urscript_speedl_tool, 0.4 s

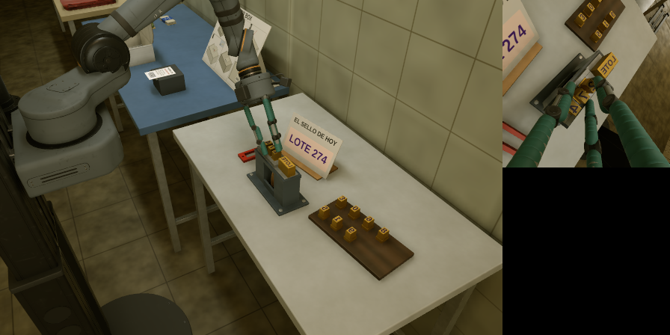R 43 659 897, 28 81 -52, 38 -59 -71, 38. Base. Camera 1601, -2 63 78, 100 3 0

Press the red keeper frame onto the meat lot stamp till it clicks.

speedl(in_tool([0.000, 0.019, -0.036, 0.00, 0.00, 0.00]), a=5)
rq_move(179)
set_base([0.000, 0.000, 0.000])
